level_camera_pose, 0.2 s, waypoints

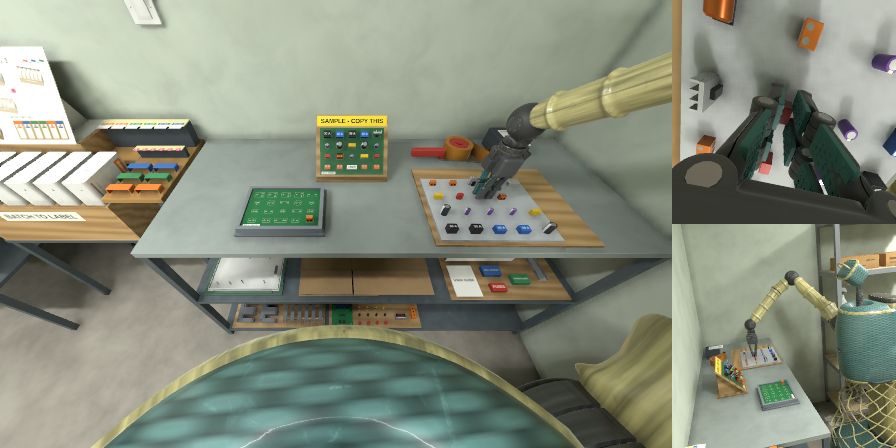R 479 508 572, 1 100 0, 0 0 -100, 11. Base. Camera 554, 0 76 65, 100 0 0
R620627393501600500500500400011 B500500500

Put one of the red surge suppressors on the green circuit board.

R620624393501600500500500400000
